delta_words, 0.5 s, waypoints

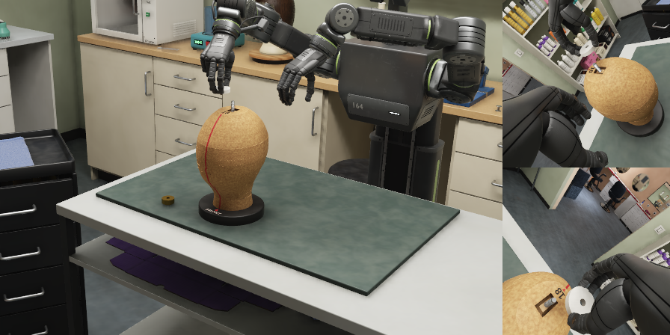R -57 407 1559, 1 100 1, -35 1 -94, 33, tips 13 17 104, 21 63 105, 5 63 105, -9 36 47, -18 35 43. L 113 428 1549, 0 100 0, 91 0 40, 45, tips 13 -10 104, 18 -68 105, 3 -68 106, -11 -69 102, -23 -70 91. Base. Camera 1591, 1 36 93, 100 -2 0

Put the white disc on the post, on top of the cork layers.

R left 2 down 3 near 3 cw 1 tipleft 1 close 14t501513497i498494499m500492498r500500500l501499501 L away 1 close 1t500500500i500499500m500500500r500500500l500500500 B500500500
